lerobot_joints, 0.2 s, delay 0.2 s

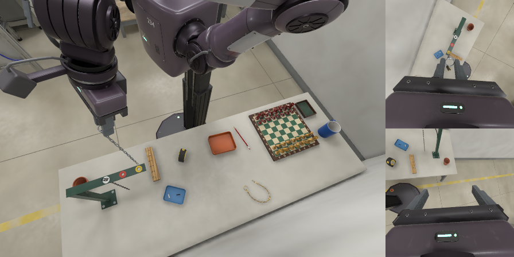R joints 20 104 26 142 -67 28 -89, 383 -208 612, 51 36 -78, 84 -41 36, 110. L joints 6 141 30 111 -78 49 -44, 412 290 697, 30 1 -95, 3 -100 -1, 23. Torso joints 893. Base. Camera 382 523 1025, -29 -32 -90, -78 63 3
{"right_j1.pos": 19.7, "right_j2.pos": 104.0, "right_j3.pos": 26.3, "right_j4.pos": 141.6, "right_j5.pos": -66.8, "right_j6.pos": 28.3, "right_j7.pos": -89.3, "right_grip.pos": 100, "left_j1.pos": 6.4, "left_j2.pos": 140.7, "left_j3.pos": 29.6, "left_j4.pos": 110.8, "left_j5.pos": -78.2, "left_j6.pos": 48.8, "left_j7.pos": -43.5, "left_grip.pos": 21, "t1.pos": 893.3, "forward.pos": 0.0, "left.pos": 0.0, "turn_left.pos": 0.0}

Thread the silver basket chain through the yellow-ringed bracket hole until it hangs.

{"right_j1.pos": 20.1, "right_j2.pos": 103.7, "right_j3.pos": 26.2, "right_j4.pos": 141.7, "right_j5.pos": -67.3, "right_j6.pos": 28.4, "right_j7.pos": -89.5, "right_grip.pos": 100, "left_j1.pos": 6.5, "left_j2.pos": 140.7, "left_j3.pos": 29.7, "left_j4.pos": 111.0, "left_j5.pos": -78.2, "left_j6.pos": 48.9, "left_j7.pos": -43.4, "left_grip.pos": 0, "t1.pos": 893.3, "forward.pos": 0.2, "left.pos": 0.3, "turn_left.pos": 0.1}
